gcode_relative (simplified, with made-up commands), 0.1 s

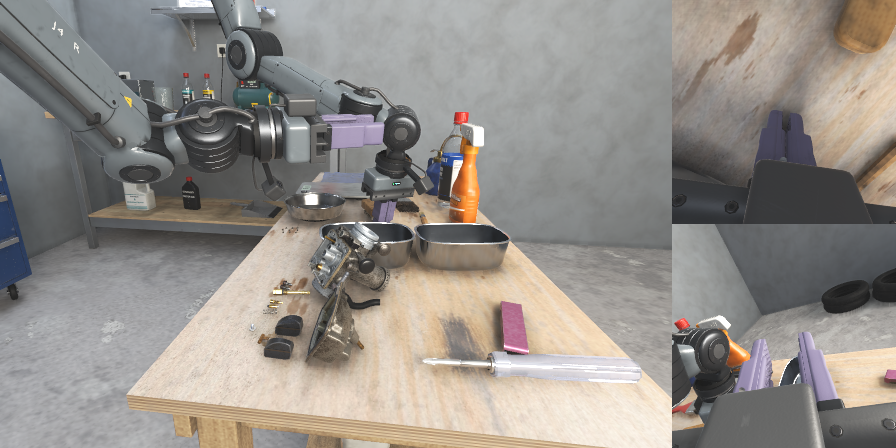R 421 -107 236, 91 41 3, 41 -89 -22, 27. L 446 122 23, -12 20 -97, 86 51 0, 5. Base. Camera 440 -631 276, -11 94 -32, 99 12 1

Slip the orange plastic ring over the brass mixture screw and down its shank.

T2 G91 G1 X0.0 Y0.0 Z0.0 A0.0 B0.0 C0.0 S24.1
